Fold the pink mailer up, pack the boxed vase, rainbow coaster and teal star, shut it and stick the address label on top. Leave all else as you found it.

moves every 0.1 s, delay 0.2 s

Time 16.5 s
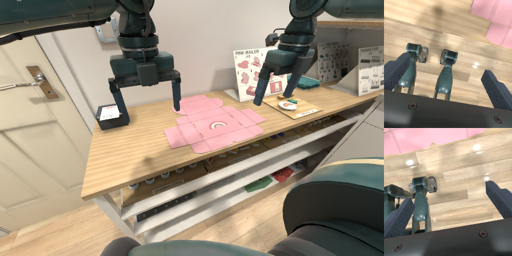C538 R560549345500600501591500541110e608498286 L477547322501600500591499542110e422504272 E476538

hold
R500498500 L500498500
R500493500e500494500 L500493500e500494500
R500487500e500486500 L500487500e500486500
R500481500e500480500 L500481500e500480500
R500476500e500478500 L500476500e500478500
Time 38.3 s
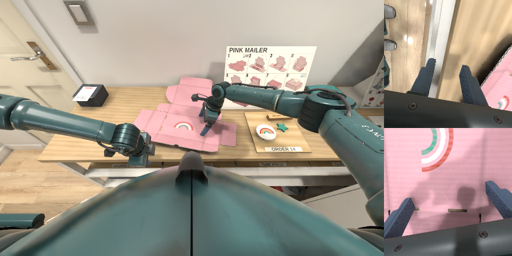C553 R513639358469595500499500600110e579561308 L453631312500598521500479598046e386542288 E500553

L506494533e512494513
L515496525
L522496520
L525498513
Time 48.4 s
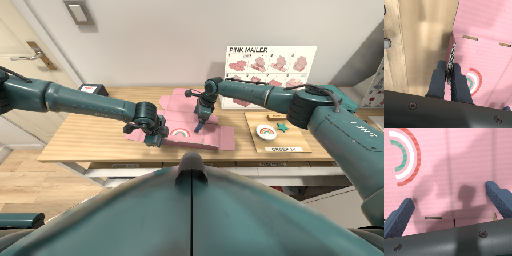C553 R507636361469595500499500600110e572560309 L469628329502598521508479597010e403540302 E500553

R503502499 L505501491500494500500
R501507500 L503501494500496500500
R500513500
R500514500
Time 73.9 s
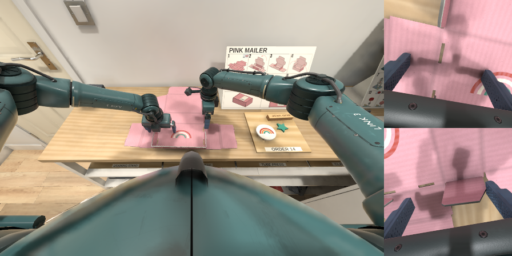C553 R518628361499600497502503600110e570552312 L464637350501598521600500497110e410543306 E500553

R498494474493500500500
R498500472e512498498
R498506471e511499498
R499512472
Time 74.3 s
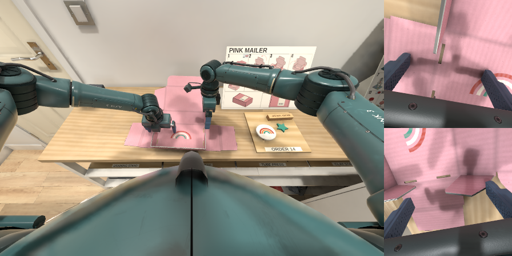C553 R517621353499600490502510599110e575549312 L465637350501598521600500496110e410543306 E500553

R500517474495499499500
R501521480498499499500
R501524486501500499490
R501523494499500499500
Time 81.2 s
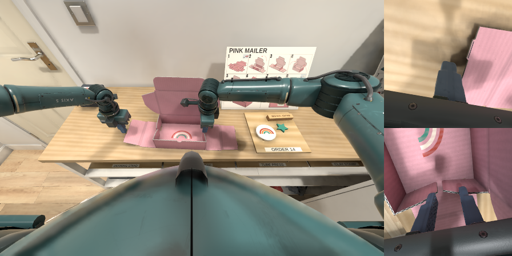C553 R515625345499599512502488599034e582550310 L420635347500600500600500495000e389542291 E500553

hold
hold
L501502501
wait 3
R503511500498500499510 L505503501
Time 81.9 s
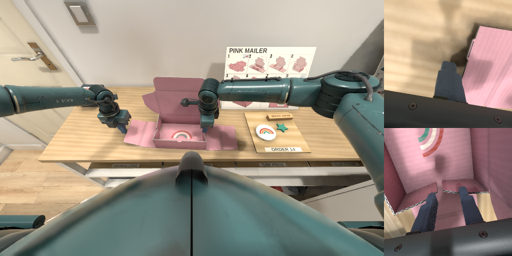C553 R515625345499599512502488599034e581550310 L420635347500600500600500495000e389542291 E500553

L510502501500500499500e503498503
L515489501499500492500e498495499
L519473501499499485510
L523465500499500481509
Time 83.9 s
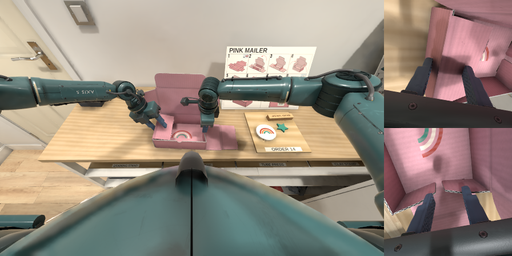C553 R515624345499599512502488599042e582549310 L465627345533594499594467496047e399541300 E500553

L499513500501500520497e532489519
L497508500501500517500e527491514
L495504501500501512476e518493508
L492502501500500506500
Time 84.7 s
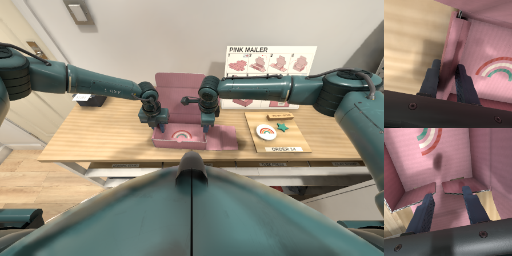C553 R515624345500599511502489599044e581549310 L463631344501600500600499495022e412535307 E500553

L497501501500500502490
L498502500500500502490
L499501500500500502491
R501504499 L499501500500500502492
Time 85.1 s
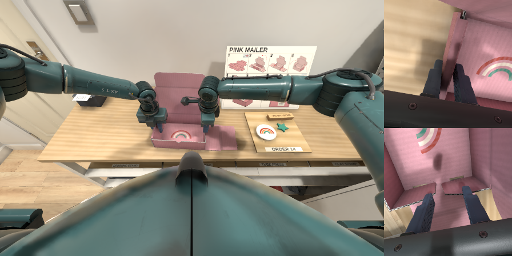C553 R515624345500599511502489599044e581549310 L462631345501600500600499495017e411535306 E500553

L499502500500500502492
hold
L501502500
hold
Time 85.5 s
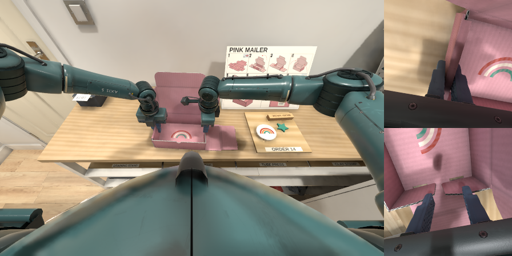C553 R516623345501599512502488599044e582549310 L461631345500600500600500495010e411535307 E500553

R500503500 L501503500500500500497
R500499500 L500507500500501500497
R502493497498502500460 L499511501500501500497
R513485487494511501460 L499516501
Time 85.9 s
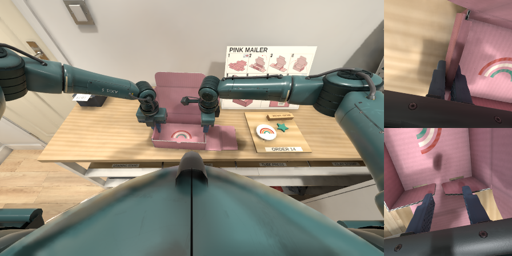C553 R516623345501599511502489599044e582549310 L461631345500600500600500495009e411535307 E500553

R524482478490522502460e525490492 L499519500499501500504
R529488482492530502500e529492489 L499517500499501500500
R528496491496534501500
R527501498499536500500
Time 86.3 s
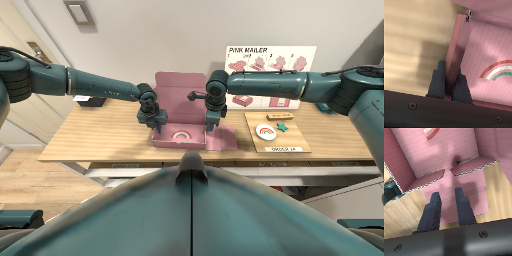C553 R524617338500600502529498596013e590546307 L461634345500600501600500495010e412536307 E500553

R528502501500536500500
R528502501500536501500
R529503501499536501500
R530508502499536500500e520500486
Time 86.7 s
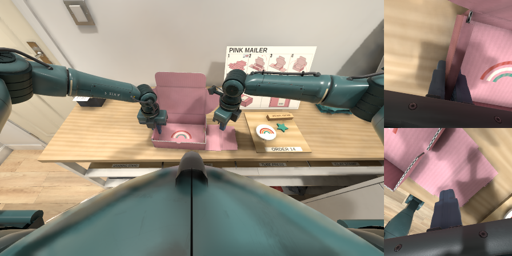C553 R536617337500600501573500568000e600547302 L461634345500600501600500494009e412537307 E500553

R532515504500536500500
R534522506500535500500
R534530507500534500500
R526540506500527500500
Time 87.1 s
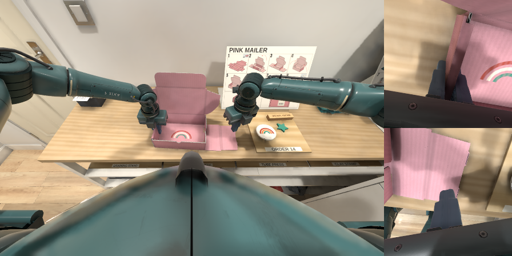C553 R549623338500600500597500522000e608549296 L461634345500600501600500494009e412537307 E500553

R516546505500517500500
R507537503500508500500
R501522502
R499509501e497502502
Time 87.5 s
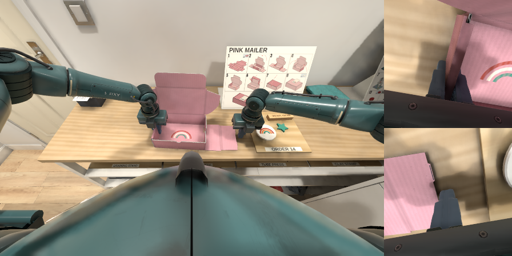C553 R558639339500600500600500494000e608556293 L461634345500600501600500494009e412537307 E500553

Re498499502
hold
hold
R493506502
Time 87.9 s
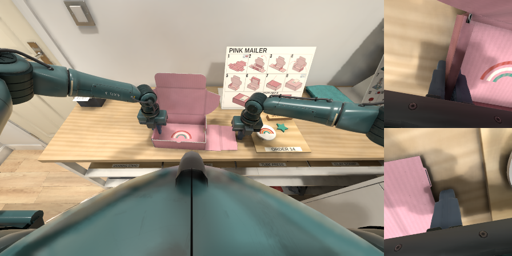C553 R558640340500600500600500494000e608556294 L461634346500600501600500494009e412537307 E500553

R487504504500500501500
R486499504501500506500
R490493503501500511500
R494486501501500515500
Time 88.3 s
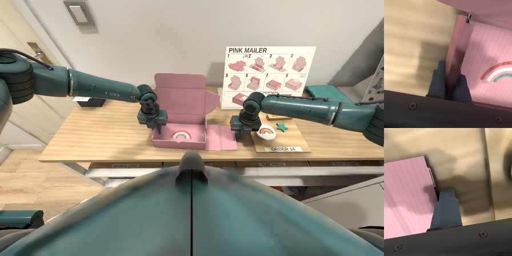C553 R555640340498600500600502494000e607556294 L461634345500600501600500494010e412537307 E500553

R492481501501499518500
R489478501501499520500
R486475501501499520500
R481471501501499517500
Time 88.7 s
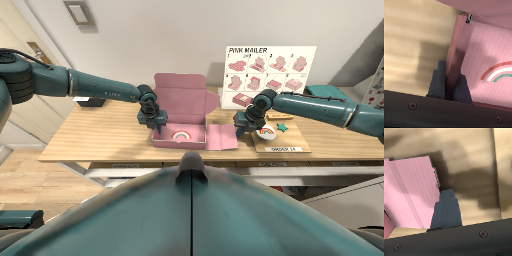C553 R553633341475597502597525493000e614556287 L461634345500600501600500494009e412537307 E500553

R476468501501499513500
R469467501501499508500
R469468501500499502500e493489512
R491476500500499493500
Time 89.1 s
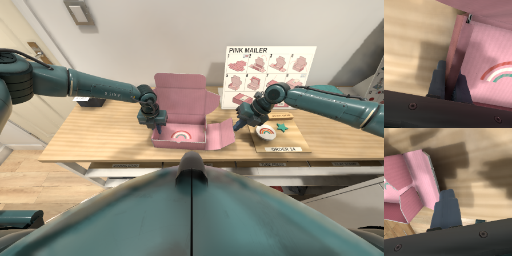C553 R544620341457590503590543494000e616554285 L461634345500600501600500494009e412537307 E500553

R518489499499500485500
R538515499499500480500
R541540500498500478500
R529555500498500479500
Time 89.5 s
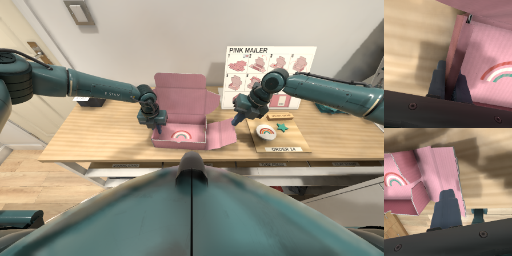C553 R549617341474597502596526494000e615549288 L461634345500600501600500494009e412537307 E500553

R514555501499500481500e479515517
R504536501500500488500
R501513501500500495500
hold
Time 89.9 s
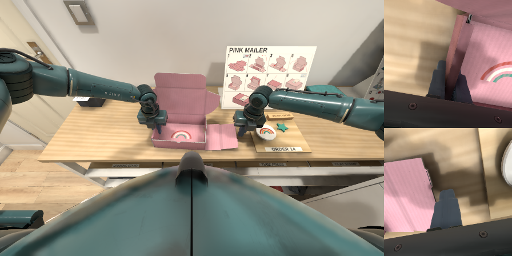C553 R557636340499600500600501494000e609554293 L461634345500600501600500494009e412537307 E500553

hold
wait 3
R499500500
hold
R500500501
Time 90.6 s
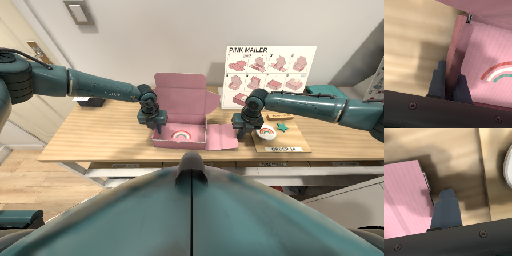C553 R557636340500600500600500494000e608554293 L461634345500600501600500494009e412537307 E500553

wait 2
R496503500
R492503500500500501500
R486489501500500508500
R481472502501500515510
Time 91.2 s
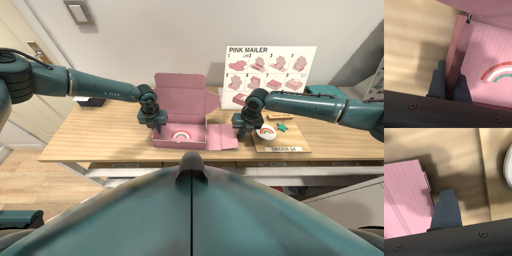C553 R556637340500600500600500494000e608555294 L461634345500600501600500494009e412537307 E500553

R478465502501500519509
R472467501501499520525
R467473501501499520500
R464480501501499519522e502500498
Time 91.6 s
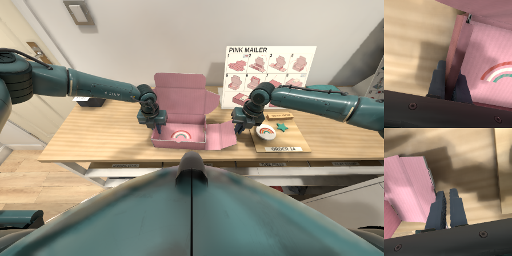C553 R549626341479598502598521493008e613552290 L460634345500600501600500494009e412537307 E500553

R464488502501500519500
R464497503501500520517
R464507503500500520500
R465512503501500518511
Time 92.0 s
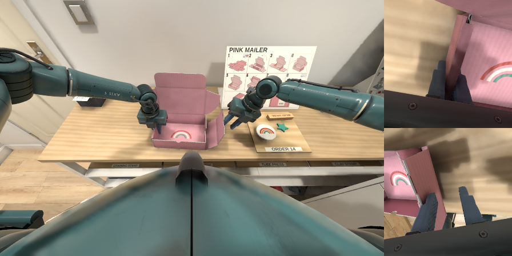C553 R535618341454588504588547494038e613555289 L461634345500600501600500494009e412537307 E500553

R468513502
R470512502500500500500
R472508502499499490500
R474505502499500483495
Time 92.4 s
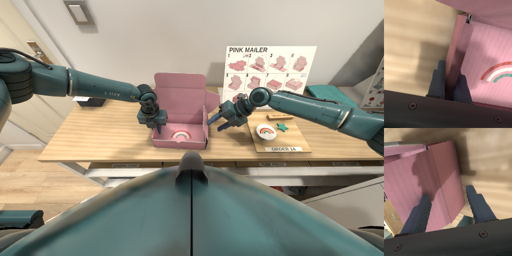C553 R521622342437578505578563495054e607562291 L460634345500600501600500494009e412537307 E500553

R482511502499500480500
R493518502499500479497e469489523
R500521502499501478500e468490521
R501521502499501478497
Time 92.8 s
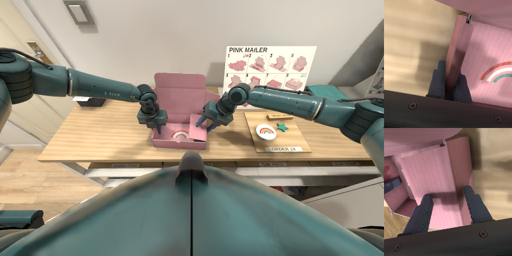C553 R512625343456590503590544495046e595558302 L461634345500600501600500494009e412537307 E500553

R502517501499500479500
R502513501498500480500
R504507501499500483500
R506503501500500487473
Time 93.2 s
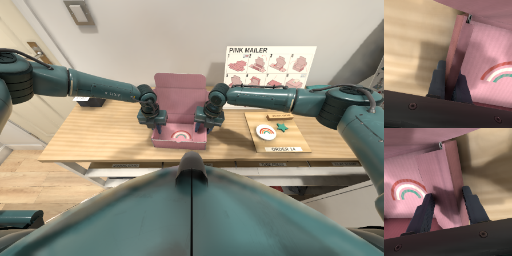C553 R512632343485599501599515494043e582556308 L461634345500600501600500494009e412537307 E500553

R508502501500500493500
R509500501499500497473
R508499501
R508500500500500499500
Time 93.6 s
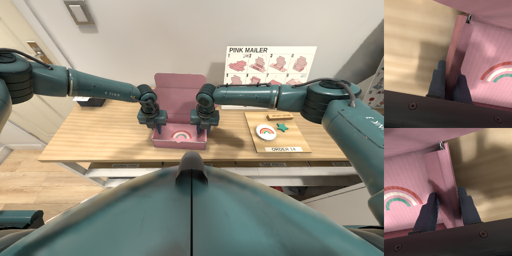C553 R514633343499600501600501494024e578555310 L461634345500600501600500494009e412537307 E500553

hold
hold
R501502500499500498496
hold
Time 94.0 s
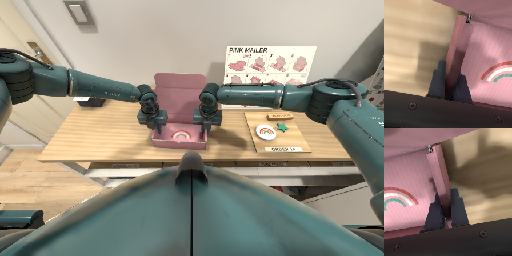C553 R516633343499600501600502493009e580554309 L461634345500600501600500494009e412537307 E500553

hold
R501508501500499499504
R501513501 L499509499
R501518501 L499511499
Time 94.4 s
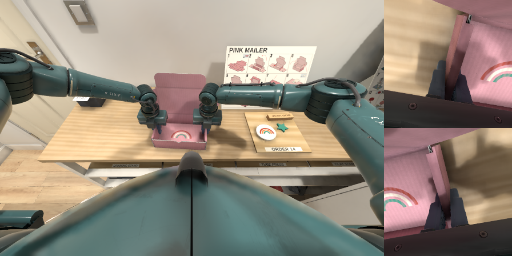C553 R516633343500600500600500493009e579554310 L461634345500600501600500494009e412537307 E500553

R501520501499500500518 L499511499499501500519
R501513500 L499506499
R499496501 L500497500
L501490500
